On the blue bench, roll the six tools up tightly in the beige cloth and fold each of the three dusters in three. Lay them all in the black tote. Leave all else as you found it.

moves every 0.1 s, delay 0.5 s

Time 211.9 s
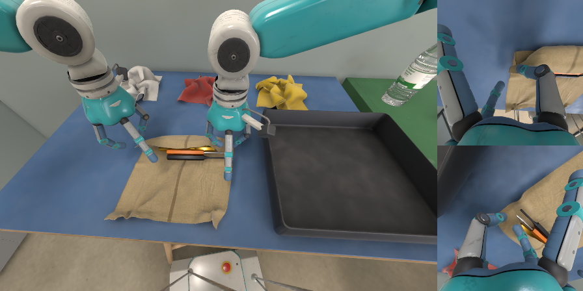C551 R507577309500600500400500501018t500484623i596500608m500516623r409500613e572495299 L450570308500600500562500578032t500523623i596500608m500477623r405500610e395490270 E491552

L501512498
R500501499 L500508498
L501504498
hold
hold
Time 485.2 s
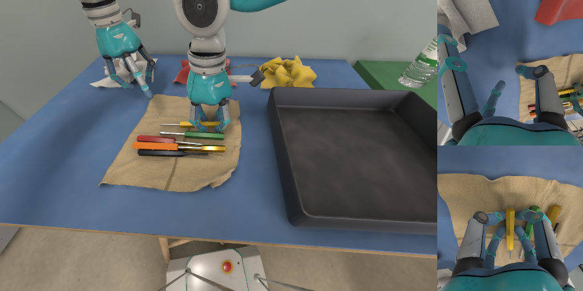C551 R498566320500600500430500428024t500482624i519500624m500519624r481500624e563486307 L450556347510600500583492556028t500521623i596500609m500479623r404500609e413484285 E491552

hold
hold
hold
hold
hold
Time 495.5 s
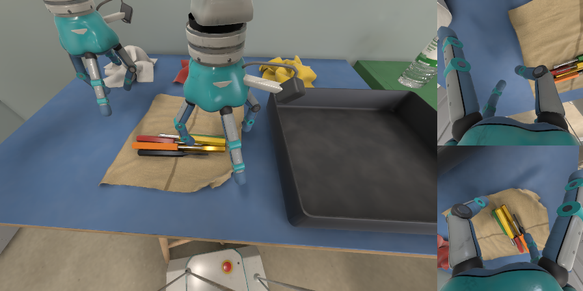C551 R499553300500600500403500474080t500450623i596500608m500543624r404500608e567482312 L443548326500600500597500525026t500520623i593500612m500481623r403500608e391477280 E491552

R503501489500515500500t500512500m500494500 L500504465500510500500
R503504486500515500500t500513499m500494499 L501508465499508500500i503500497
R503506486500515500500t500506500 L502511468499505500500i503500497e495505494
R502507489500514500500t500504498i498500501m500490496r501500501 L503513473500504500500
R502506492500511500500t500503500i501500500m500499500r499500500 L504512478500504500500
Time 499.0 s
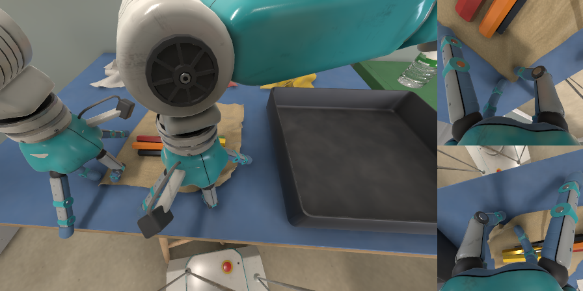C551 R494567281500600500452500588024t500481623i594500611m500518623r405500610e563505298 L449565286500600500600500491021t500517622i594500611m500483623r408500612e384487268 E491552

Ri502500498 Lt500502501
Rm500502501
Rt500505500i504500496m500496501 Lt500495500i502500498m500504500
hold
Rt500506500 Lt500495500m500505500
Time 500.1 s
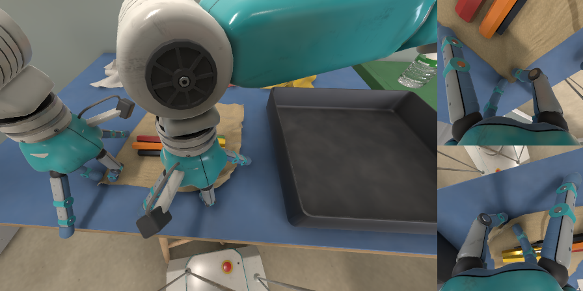C551 R493566281500600500452500588013t500488624i592500612m500514623r405500610e563505298 L449565286501600500600499491011t500512623i593500611m500487623r408500612e383487268 E491552

Rt500506499m500500499 Lm500506502
Rt500507496i503500497m500489495r499500499 Lm500507502
Rt500512492i501500499m500481489r502500502 Lt500498499m500507500
Rt500515489i498500502m500475485r505500504 Lt500492496i502500498m500509493r497500498
Ri496500503r507500505 Lt500486493i499500501m500516487r500500499
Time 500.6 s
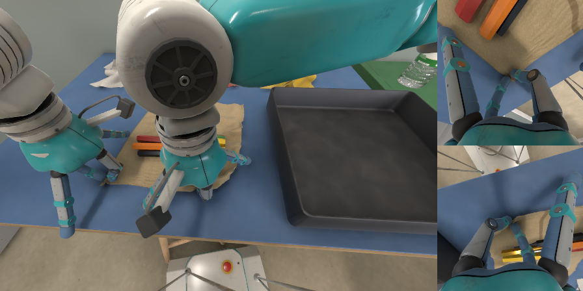C551 R493566281499600500452500588001t500495624i592500612m500510624r405500610e563505298 L449565286501600500600499491004t500511623i593500611m500493624r408500612e384487268 E491552

Ri496500503r506500505 Lt500483491i496500503m500519484r503500502
Ri496500503r506500504 L500502499i495500504r505500504
Ri496500503r506500504 Lt500486492i495500504r505500504
Li495500504r506500504
Ri498500501r505500503 Lr506500504
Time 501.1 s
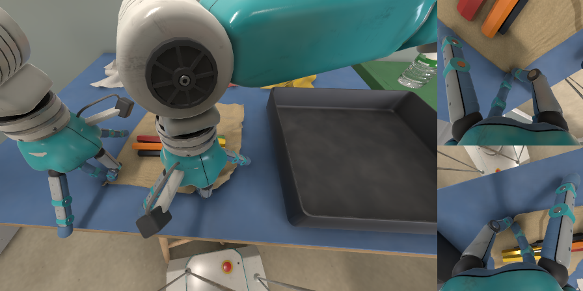C551 R493566281499600500452500588000t500497624i590500614m500509624r408500612e563505298 L449565286500600500600500491000t500512624i593500611m500499625r407500611e384487268 E491552

Rr504500502 Lr506500504
Lr506500503
Rr503500501
Rr503500501 Lr503500502
Rr503500502 Lr504500502
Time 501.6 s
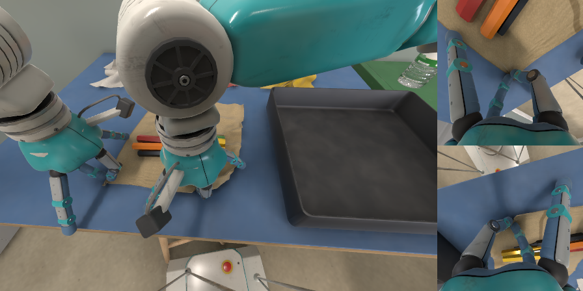C551 R493566281499600500452500588000t500497624i585500617m500509624r417500618e563505298 L449565286500600500600500491000t500510623i587500616m500497624r414500616e384487268 E491552

Rr503500501
Lr502500501
Lr502500500
hold
Lr501500500
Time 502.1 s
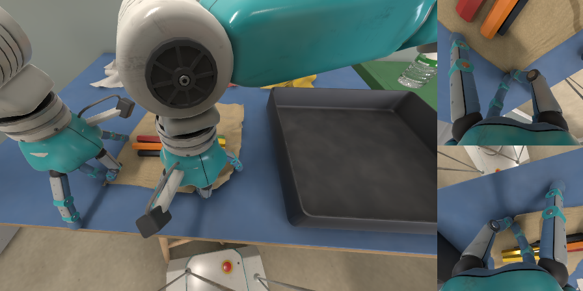C551 R493566281499600500452500588000t500497624i581500620m500509624r422500621e563505298 L449565286500600500600500491000t500510623i585500617m500497624r421500620e384487268 E491552

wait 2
R502498499 L499501499
R502495500 L499500499
R501491501 L499498500
R500487501 L499496500
R501486502 L500494500
R501487503 L500494500
R501488503 L500495500
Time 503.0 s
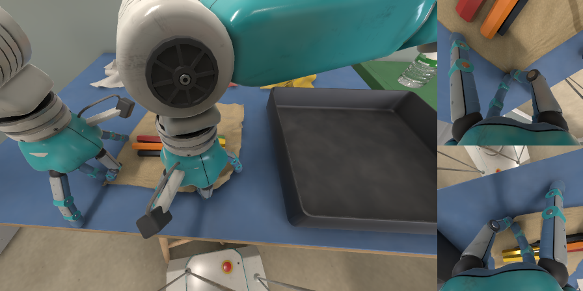C551 R494566281500600500452500588000t500497624i581500620m500509624r425500622e563505299 L449565286500600500600500491000t500510623i585500617m500497624r424500621e384487268 E491552

R501490503 L499495500
R501492502 L499496500
R501494501 L500497500
R501496500
hold
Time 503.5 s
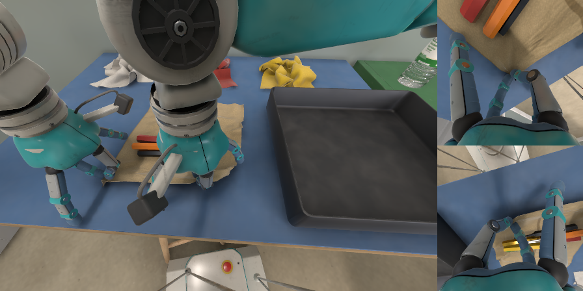C551 R494559282500600500452500588000t500497624i581500620m500509624r425500622e563502300 L449563286500600500600500491000t500510623i585500617m500497624r424500621e383486269 E491552

Rt500515490
hold
hold
hold
hold
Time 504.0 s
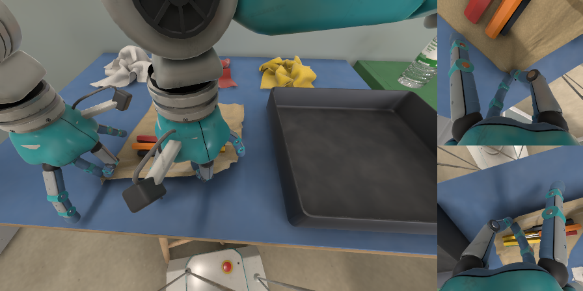C551 R494557283500600500453500588000t500497623i581500620m500509624r425500622e563501301 L449562286501600500600500491000t500510623i585500617m500497624r424500621e383485269 E491552

hold
hold
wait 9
R501497503 L500497500
R501494506500499500500e501493504 L500494502
R502491510500498500500 L501492505
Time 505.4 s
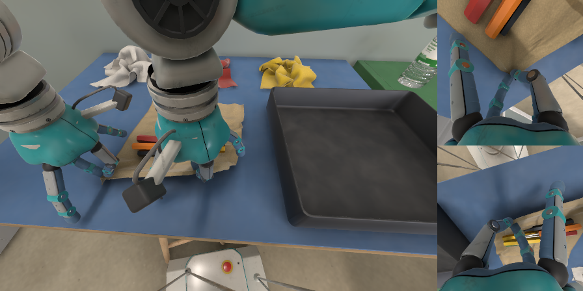C551 R494557283500600500452500588000t500498623i581500620m500509624r425500622e563501301 L449562286500600500600500491000t500510623i585500617m500497624r424500621e383485269 E491552

R502489513500497500500 L501490507
R502489514500496500500 L502489508500498501500
R502489514500495500500 L501490509500497501500
R502491515500495500500 L501492509500497500500
R502493516500496500500 L501493510500497500500
R502495516501496500500 L501494511500496500500
R503497517501495500500 L501495511500496500500
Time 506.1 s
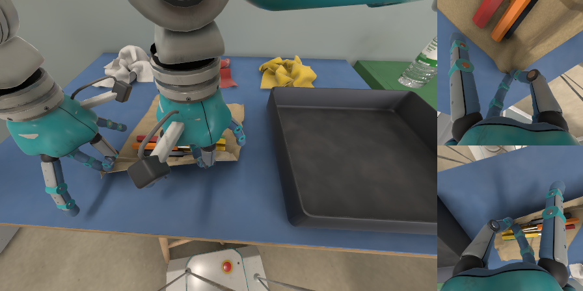C551 R494553288500600500449500586000t500498623i581500620m500509624r425500622e565496303 L450558289500600500600500492000t500510623i585500617m500497624r424500621e384482270 E491552

R503500517500495500500 L501496512500496500500
R502502517500496500500 L501498512500496500500
R502504516500496500500 L501500512500496501500
R502505515500495500500 L501502511501496501500
R502507513500496500500 L501503510501496500500
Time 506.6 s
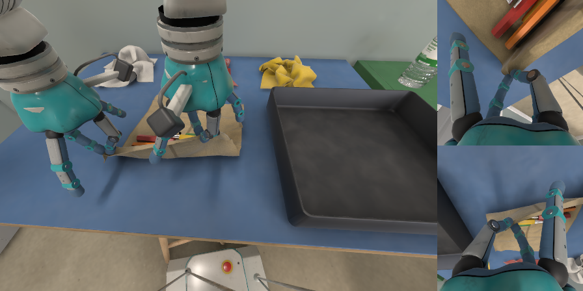C551 R495550297500600500442500581000t500498623i581500620m500509624r425500622e567492305 L451555295500600500600500498000t500510623i585500617m500497624r424500621e386481272 E491552

R502507511500496500500 L501503509500496500500
R501506508 L500503506500496500500
R501505506501498500500 L500502504500497500500
hold
hold
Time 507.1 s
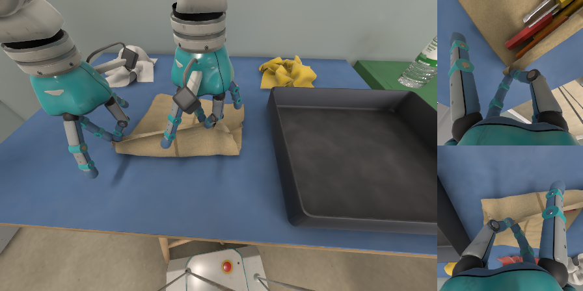C551 R497552307500600500435500576000t500498623i581500620m500509624r425500622e568491305 L451555302500600500600500506000t500510623i585500617m500497624r424500621e388482274 E491552

L500499499
hold
hold
hold
hold
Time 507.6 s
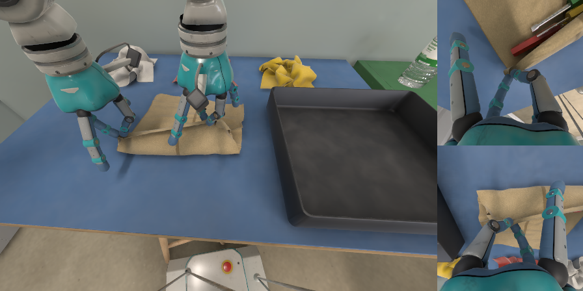C551 R497555310500600500432500573000t500498623i581500620m500509624r425500622e568492305 L452557305500600500599500511000t500510623i585500617m500497624r424500621e389482274 E491552

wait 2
R501500500 L500499500500498500500
R501501502500499500500 L500500501500496500500
R501503503 L500502502500494500500
R501504503500498500500 L500502502500493500500
R501505503500498500500 L500502502500492500500
R501505503500498500500 L500502502500492501500
R501505502500498500500 L500503502501493501500
R501504501500498500500 L500502502501493500500
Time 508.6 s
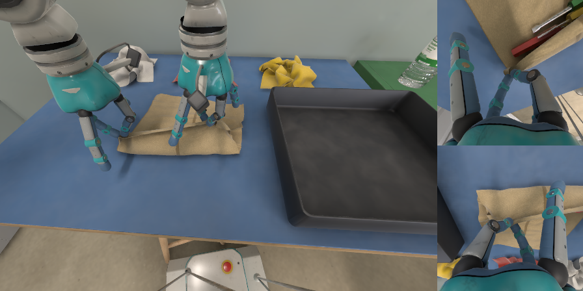C551 R497556311500600500431500573000t500498623i581500620m500509624r425500622e568492305 L452557305500600500599500515000t500510623i585500617m500497624r424500621e390483274 E491552

R501502501500498500500 L500501501500495500500
R501501501 L500501500500496500500
hold
hold
hold
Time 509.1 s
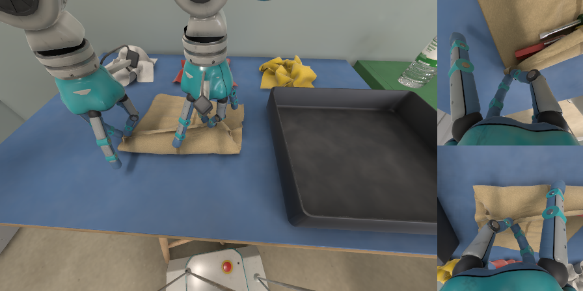C551 R497560313500600500429500570000t500498623i581500620m500509624r425500622e568494305 L452559307500600500596500529000t500510623i585500617m500497624r424500621e391485274 E491552

hold
hold
hold
hold
hold
Rt500514491
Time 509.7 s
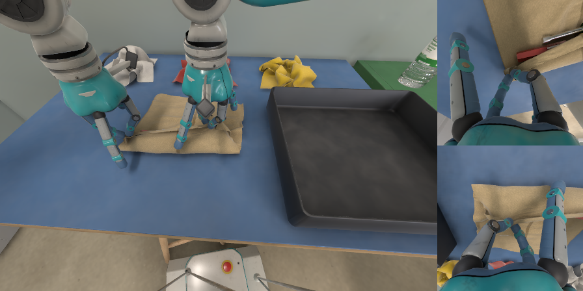C551 R497561313500600500428500569000t500498623i581500620m500509625r425500622e568494305 L452560307500600500594500533000t500510623i585500617m500497624r424500621e391486274 E491552

Rt500509494m500481488r496500499 Lt500490494i502500499m500515489r497500499
Rt500497498i509500494m500494494r490500495 Lt500498497i505500496m500501495r488500493
Rt500486500i514500490m500506498r486500492 Lt500506500i507500495m500488498r484500491
Rt500484501m500509499r485500490 Lt500508501i507500495m500485499r485500491
R500499499t500486501i507500494m500511501 Lr489500492
Rt500494501i505500495m500506501r492500494
Rt500499500i503500497 Li505500496
Lm500499501
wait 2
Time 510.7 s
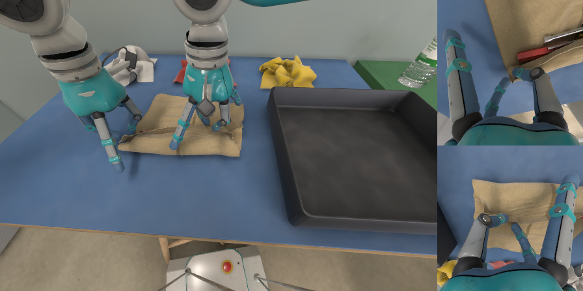C551 R495561316500600500427500568019t500483623i592500612m500516623r408500612e565495308 L449561309500600500594500535017t500517623i592500613m500486622r407500611e389486275 E491552

hold
R503499502 L499499502
R506499504 L499499505
R509500506 L498499508
R510501508 L497498510
R511501509 L497495510
R511500509 L497492509
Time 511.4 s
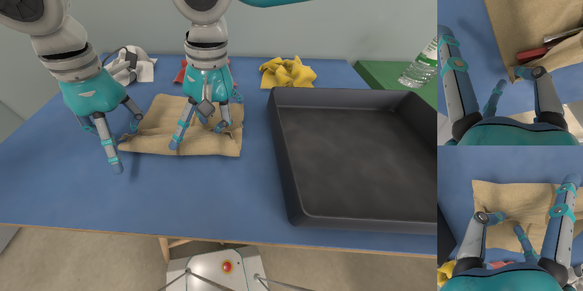C551 R498561314500600500428500569023t500482623i592500612m500518623r404500609e568494305 L451560307500600500594500533022t500518623i595500610m500482624r404500609e391486274 E491552

R511497509500498500500e508494502 L498491509500502500500
R509495508500495500500 L498491509500503500500
R506490507500491500500 L499492509500505500500
R503487505500489500500 L500492509500507500500
R502486504500489500500 L501492509500507500500
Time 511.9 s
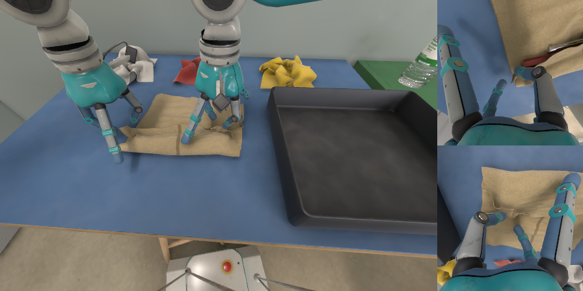C551 R501562321500600500427500568023t500482623i592500612m500518623r404500609e570494308 L447559314500600500594500535022t500518623i595500610m500482624r404500609e390485276 E491552

R502487503500490500500 L501493508500506500500
R501489503500492500500 L500495505500504500500
R500492502501494500500 L499496504501503501500
L500497502
R501498500
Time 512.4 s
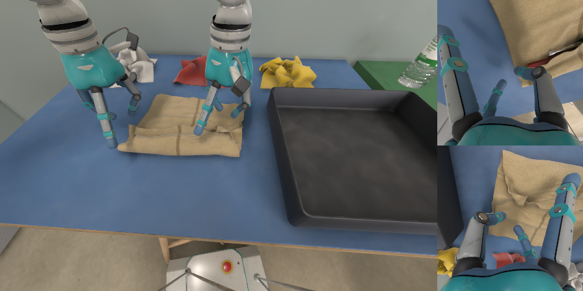C551 R504558325500600500417500556023t500482623i592500612m500518623r404500609e572490310 L447556320500600500597500525022t500518623i595500610m500482624r404500609e391483278 E491552

hold
hold
R501499501500502500500 L504498496500503500500t500504500m500496500
R503499503500504500500 L509497493500506500500t500512500m500488500
R505499506500507500500 L514497491500509500500t500517500m500483500
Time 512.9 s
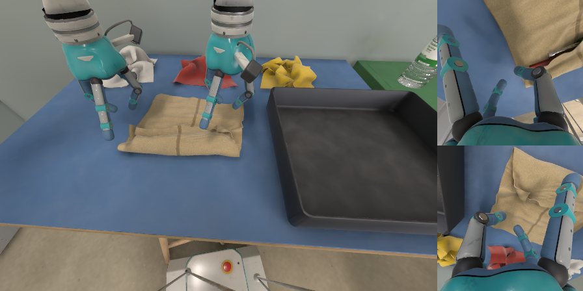C551 R504555326500600500412500548023t500482623i592500612m500518623r404500609e573488310 L447554322500600500598500520022t500518623i595500610m500482624r404500609e392482279 E491552

R505499509500509500500 L517497489500512500500
R505500509500509500500 L519496487500513500500
R506500509500509500500 L519496487500513500500
R506500509500507500500 L519498487500510500500
R506501509 L519501487500507500500
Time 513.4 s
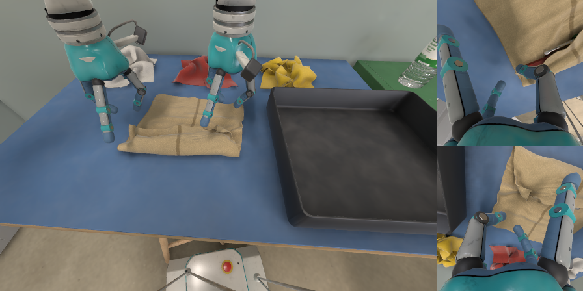C551 R505555328500600500415500553023t500482623i592500612m500518623r404500609e574488310 L450554320500600500599500512041t500528623i595500610m500473624r404500609e394482280 E491552

R506502510500501500500 L518503487
R506503510 L517505488
R506504508 L513508490
R505504506 L510509492
R504504504 L505509495500500499500
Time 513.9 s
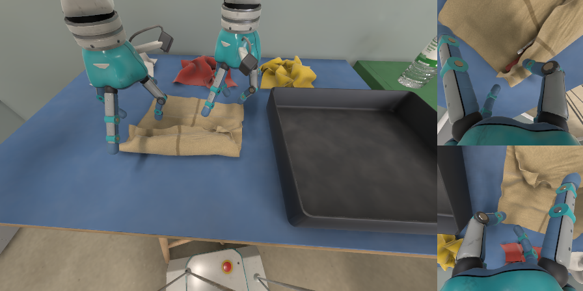C551 R511555331500600500424500565023t500482623i592500612m500518623r404500609e577488307 L464553312499600500599501490057t500535623i595500610m500465624r404500609e401481281 E491552

R502503502 L501508498
R501501500 L500504499
hold
hold
R500499499
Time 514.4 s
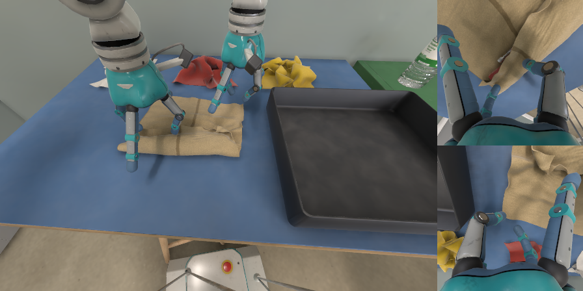C551 R511559338500600500423500564023t500482623i592500612m500518623r404500609e575489310 L467558309500600500600500491057t500535623i595500610m500465624r404500609e403486283 E491552

L500499500
L500499501
L500500502
L501500505
L501501506
L501501507
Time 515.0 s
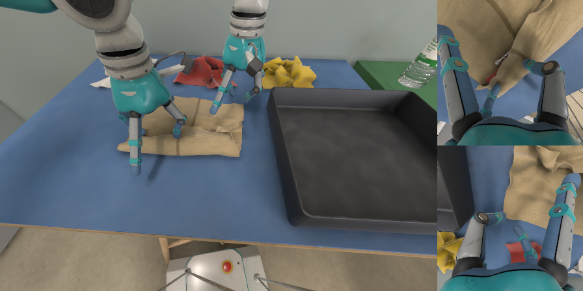C551 R515559335500600500424500565023t500482623i592500612m500518623r404500609e578489306 L470559307500600500599500489057t500535623i595500610m500465624r404500609e405486282 E491552

L501501506
L501501506
L501501507
L501501507
L501502506
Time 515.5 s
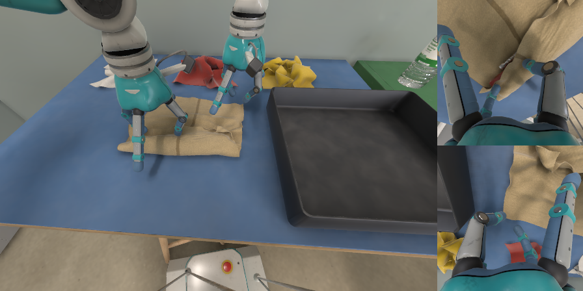C551 R511559338500600500423500564023t500482623i592500612m500518623r404500609e575490310 L468561312500600500600500491057t500535623i595500610m500465624r404500609e405487283 E491552

L501503505
L500504505
L500503505
L501503504
L501502502
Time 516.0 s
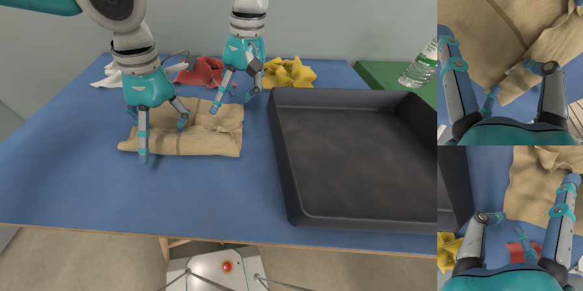C551 R511559338500600500423500564023t500482623i592500612m500518623r404500609e575490310 L468562316500600500600500491057t500535623i595500610m500465624r404500609e407488284 E491552

L500501501
hold
hold
hold
R500499500500502500500t500499500m500501500 L500497504t500492500m500509500
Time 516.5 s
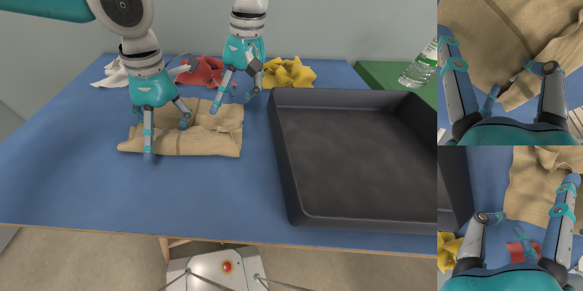C551 R511559338500600500423500564023t500482623i592500612m500518623r404500609e575490310 L468565319500600500600500491057t500535623i595500610m500465624r404500609e409489284 E491552

R500499500500505500500 L499495510t500488500m500513500
R500500500500507500500 L496492514t500488500m500513500
R499500501500509500500 L493489516t500490500m500509499
R499500501500509500500 L490488517t500495498i501500499m500508497
R500500500500509500500 L489488517t500497500m500504500
R500500500500510500500 L489489518500500501500t500497499m500505499
